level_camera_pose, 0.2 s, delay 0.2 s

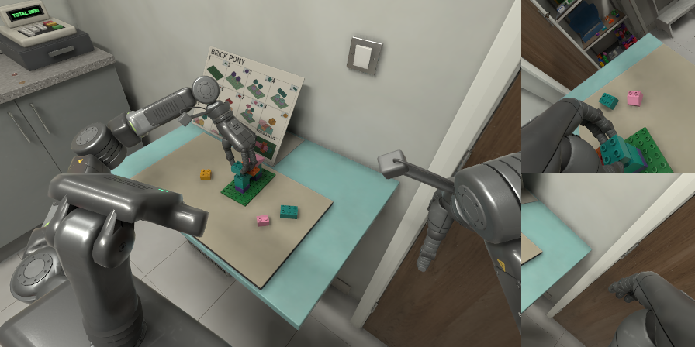R 258 387 267, 0 100 0, 53 0 85, 96, tips 15 -12 123, 21 106 124, 4 106 125, -13 107 122, -28 104 102. L -68 561 619, -1 100 0, -81 -1 58, 26, tips 15 -25 124, 24 -66 125, 7 -66 125, -10 -41 57, -22 -42 52. Base. Camera 681, -1 69 72, 100 1 0
R565597317500600500553500585096t500500500i500500500m500500500r500500500l500500500 L483640405499600500419499558026t500500500i500500500m500500500r500500500l500500500 B500500500

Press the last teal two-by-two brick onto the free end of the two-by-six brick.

R564597317 L483643405500600500419500558011t503474492i498513496m499513495r500498499
